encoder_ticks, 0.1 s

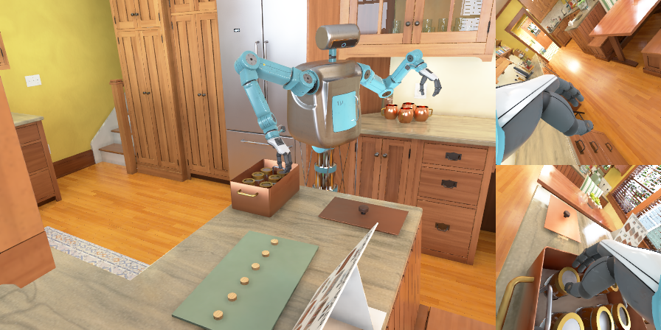R joints 38 125 -98 129 144 13 -48, 184 -522 129, 1 0 -100, 98 -22 1, 35, tips 16 23 124, 24 73 126, 6 74 127. L joints -8 61 50 128 69 -102 20, 326 474 323, 0 0 -100, -99 -15 0, 44, tips 15 -18 124, 24 -76 125, 6 -76 126. Torso joints 457. Base. Camera 1279 -1594 735, -73 58 -36, 64 77 -5
2486,3473,928,3512,3683,2200,1500,35,16,23,124,24,73,126,6,74,127,1955,2738,2616,3504,2831,884,2275,44,15,-18,124,24,-76,125,6,-76,126,457,0,0,2048

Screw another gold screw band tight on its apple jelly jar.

2715,3496,838,3435,3523,1949,1451,34,16,22,124,23,71,125,6,72,126,1955,2737,2616,3505,2830,884,2275,44,15,-17,124,24,-76,125,6,-76,125,457,0,0,2048
